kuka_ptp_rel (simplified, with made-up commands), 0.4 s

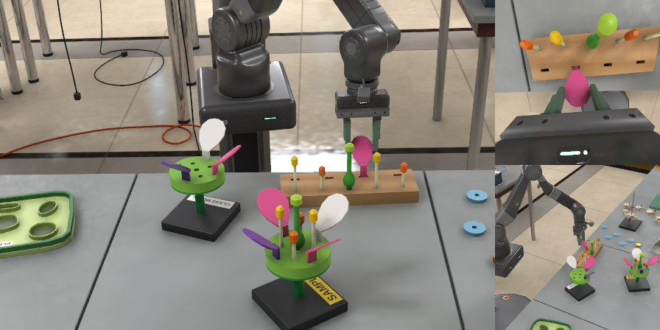R joints -34 42 87 -6 46 43, 542 222 84, 12 -1 -99, -9 -100 0, 48. Torso joints 481. Camera 1963 -106 878, -87 5 -50, 9 99 -6

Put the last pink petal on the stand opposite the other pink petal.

PTP_REL {A1 -0.06, A2 -0.58, A3 -0.11, A4 0.06, A5 0.69, A6 -0.03}
GRIP(44.9)
